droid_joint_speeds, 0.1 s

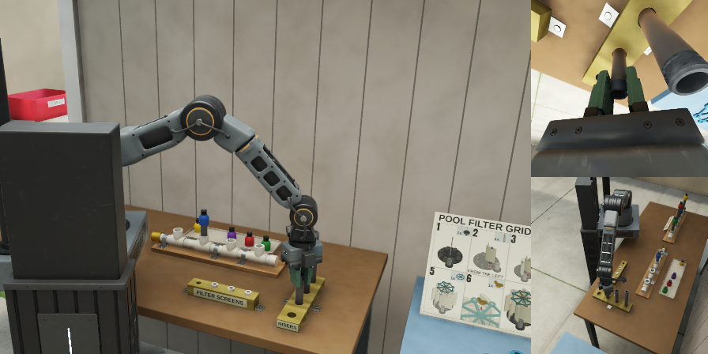R joints 97 57 81 0 41 61, -10 -529 98, 0 -1 -100, 38 -93 1, 20. Torso joints 590. Base. Camera -1204 -368 774, 95 -5 -31, -4 -100 3

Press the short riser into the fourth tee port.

[0.00, -0.30, 0.08, 0.00, 0.22, 0.00, 1.00, -0.001, 0.000, 0.000, 0.00]
